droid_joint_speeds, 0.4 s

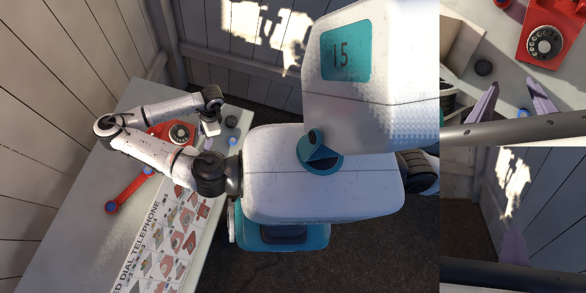R joints -20 68 7 88 129 -36 -89, 509 -453 115, 75 45 -49, 61 -75 25, 0. L joints 71 66 -84 138 -99 100 0, 269 278 127, -13 16 -98, 95 31 -7, 60. Torso joints 393. Base. Camera -117 214 1058, 36 0 -93, -2 -100 -1

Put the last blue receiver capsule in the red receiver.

[0.00, 0.00, 0.00, 0.00, 0.00, 0.00, 0.00, 1.00, 0.19, -0.96, -0.26, -0.54, 0.14, 0.08, 1.06, 0.53, 0.001, 0.000, 0.000, 0.000]
